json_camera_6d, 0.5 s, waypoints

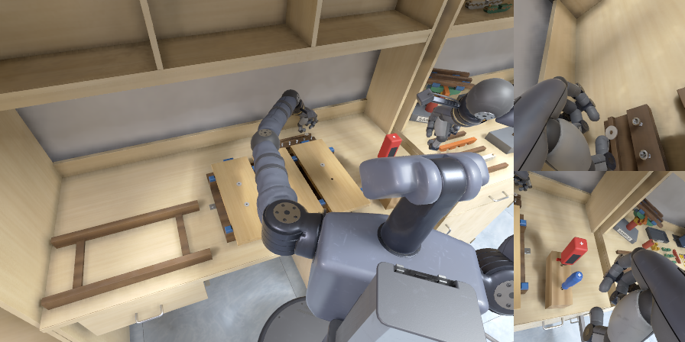R 443 -74 750, -1 69 73, 28 -69 66, 10, tips 18 29 106, 18 65 108, 6 43 74, -10 40 66, -22 39 59. L 225 -184 1324, -1 69 72, -82 41 -40, 10, tips 18 -29 106, 18 -65 108, 6 -43 74, -10 -40 66, -22 -39 59. Base. Camera 1624, 1 -69 -72
{"right": {"position": [0.443, -0.074, 0.750], "rotation": [-0.959, -0.211, 0.189, 0.283, -0.695, 0.661], "gripper": 0.010, "thumb": [0.018, 0.029, 0.106], "index": [0.018, 0.065, 0.108], "middle": [0.006, 0.043, 0.074], "ring": [-0.010, 0.040, 0.066], "little": [-0.022, 0.039, 0.059]}, "left": {"position": [0.225, -0.184, 1.324], "rotation": [0.572, 0.596, -0.563, -0.820, 0.411, -0.398], "gripper": 0.010, "thumb": [0.018, -0.029, 0.106], "index": [0.018, -0.065, 0.108], "middle": [0.006, -0.043, 0.074], "ring": [-0.010, -0.040, 0.066], "little": [-0.022, -0.039, 0.059]}, "base": [0.000, 0.000, 0.000]}

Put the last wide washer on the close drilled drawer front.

{"right": {"position": [0.443, -0.074, 0.750], "rotation": [-0.959, -0.211, 0.189, 0.283, -0.695, 0.661], "gripper": 0.010, "thumb": [0.017, 0.029, 0.106], "index": [0.018, 0.065, 0.108], "middle": [0.006, 0.043, 0.074], "ring": [-0.010, 0.040, 0.066], "little": [-0.021, 0.039, 0.059]}, "left": {"position": [0.228, -0.165, 1.340], "rotation": [0.572, 0.597, -0.563, -0.820, 0.411, -0.398], "gripper": 0.010, "thumb": [0.018, -0.029, 0.106], "index": [0.017, -0.065, 0.108], "middle": [0.006, -0.043, 0.074], "ring": [-0.010, -0.040, 0.066], "little": [-0.021, -0.040, 0.059]}, "base": [0.000, 0.000, 0.000]}
